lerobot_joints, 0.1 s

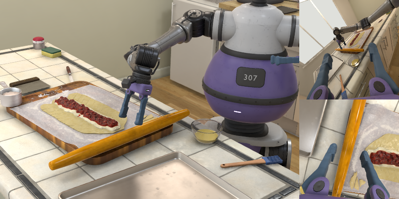R joints 67 35 -44 71 -135 99 53, 659 -376 115, 30 -16 -94, -56 -83 -4, 66. L joints 34 33 -16 122 103 -61 134, 425 79 283, 13 -99 -7, -95 -10 -29, 100. Torso joints 272. Camera 2016 -8 797, -89 -20 -40, -23 97 2
{"right_j1.pos": 67.4, "right_j2.pos": 35.4, "right_j3.pos": -44.4, "right_j4.pos": 71.1, "right_j5.pos": -135.3, "right_j6.pos": 98.7, "right_j7.pos": 52.7, "right_grip.pos": 66, "left_j1.pos": 34.3, "left_j2.pos": 32.7, "left_j3.pos": -15.8, "left_j4.pos": 122.1, "left_j5.pos": 103.0, "left_j6.pos": -60.8, "left_j7.pos": 133.8, "left_grip.pos": 100, "t1.pos": 271.8}

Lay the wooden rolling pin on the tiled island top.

{"right_j1.pos": 67.1, "right_j2.pos": 35.3, "right_j3.pos": -44.5, "right_j4.pos": 70.4, "right_j5.pos": -135.4, "right_j6.pos": 97.9, "right_j7.pos": 52.5, "right_grip.pos": 66, "left_j1.pos": 34.3, "left_j2.pos": 32.6, "left_j3.pos": -15.9, "left_j4.pos": 122.1, "left_j5.pos": 103.0, "left_j6.pos": -60.8, "left_j7.pos": 133.8, "left_grip.pos": 100, "t1.pos": 271.8}
